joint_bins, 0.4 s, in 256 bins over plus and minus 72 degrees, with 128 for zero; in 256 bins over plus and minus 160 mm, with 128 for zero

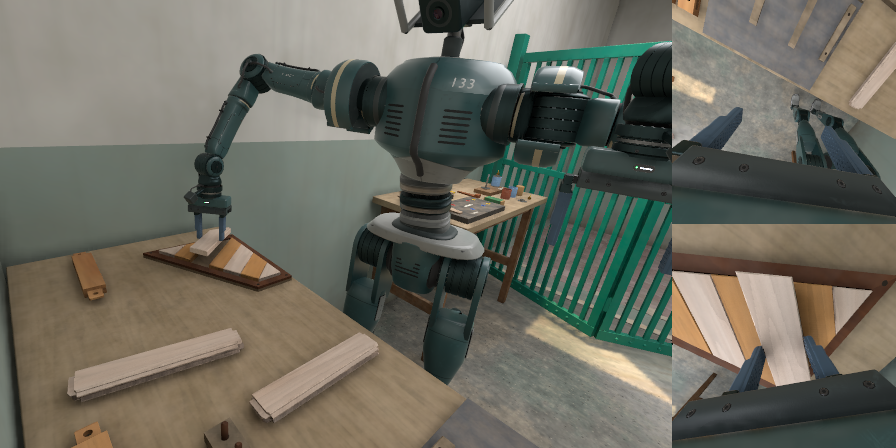R joints 8 101 -65 100 98 -31 -34, 225 -554 68, 4 2 -100, 51 -86 0, 55. L joints 91 85 -78 133 -80 100 -131, 304 328 335, 0 0 -100, 0 -100 0, 110. Torso joints 508. Base. Camera 840 240 487, -81 -48 -35, -54 84 9

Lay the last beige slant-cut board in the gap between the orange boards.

127 125 128 126 125 128 130 110 128 128 128 128 128 128 128 255 128 128 128 128
